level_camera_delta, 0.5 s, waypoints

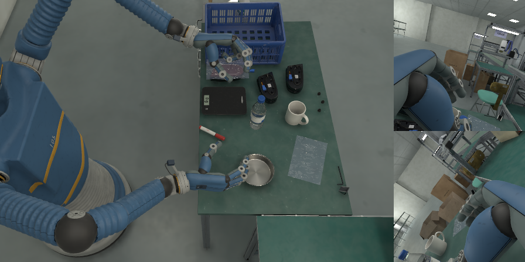R 92 1230 621, 54 15 83, 83 8 -55, 99, tips 26 13 198, 37 137 200, 7 138 200, -22 139 194. L 124 1055 901, 47 59 -66, -88 31 -35, 51, tips 27 -34 197, 41 -111 199, 11 -112 199, -18 -65 105. Camera 2124, -3 86 51, 100 4 0

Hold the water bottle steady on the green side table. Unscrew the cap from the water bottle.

R611527674491499495501t500500500i500500500m500501500r500499500 L615557471542496544499t499498501i500498500m500499501r500500501
